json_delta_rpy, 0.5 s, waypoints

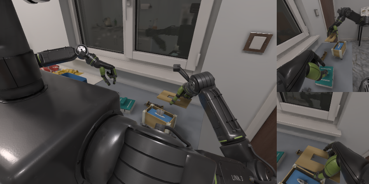R 521 -192 174, 9 45 -89, 99 -16 1, 56, tips 15 -1 125, 15 95 125, 6 45 63, -10 42 56, -22 42 51. L 465 159 199, -18 -38 -91, -60 77 -21, 4, tips 15 -33 125, 15 -60 126, 7 -44 74, -10 -40 66, -21 -39 59. Base. Camera -67 -248 541, 78 35 -52, 43 -90 3

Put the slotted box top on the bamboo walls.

{"right": {"position": {"x": -68.0, "y": 48.0, "z": -19.6}, "rotation": {"roll": 0.3, "pitch": 0.2, "yaw": -3.2}, "grip": 0.42, "thumb": {"thumb_x": 0.5, "thumb_y": 15.8, "thumb_z": 1.0}, "index": {"index_x": 0.6, "index_y": -16.0, "index_z": 0.9}, "middle": {"middle_x": 0.0, "middle_y": 0.0, "middle_z": -0.1}, "ring": {"ring_x": -0.1, "ring_y": 0.2, "ring_z": -0.1}, "little": {"little_x": 0.5, "little_y": -0.4, "little_z": 0.2}}, "left": {"position": {"x": 0.2, "y": 0.4, "z": -0.2}, "thumb": {"thumb_x": 0.0, "thumb_y": -0.2, "thumb_z": 0.0}, "index": {"index_x": -0.2, "index_y": -0.2, "index_z": 0.0}, "middle": {"middle_x": -0.1, "middle_y": 0.0, "middle_z": 0.1}, "ring": {"ring_x": 0.0, "ring_y": 0.0, "ring_z": -0.4}, "little": {"little_x": 0.3, "little_y": -0.2, "little_z": -0.3}}}
